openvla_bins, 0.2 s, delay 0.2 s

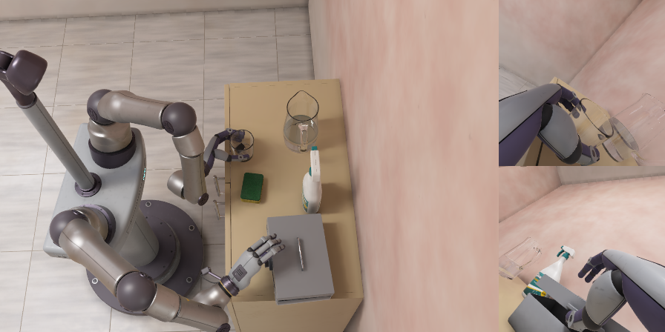R 61 243 1688, 71 -32 63, 31 -66 -69, 67, tips 16 10 136, 26 93 138, 6 93 138, -16 94 134. L -23 -70 1896, 97 -8 24, 19 87 -46, 68, tips 17 -6 137, 26 -91 138, 6 -91 138, -15 -91 134. Camera 1735, -4 -44 -90

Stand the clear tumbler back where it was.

118 128 126 128 128 128 154 128 128 128 128 128 128 128 128 128 128 128 128 128 130 132 128 128 128 129 128 128 128 128 128 128 128 128 128 128 128 128
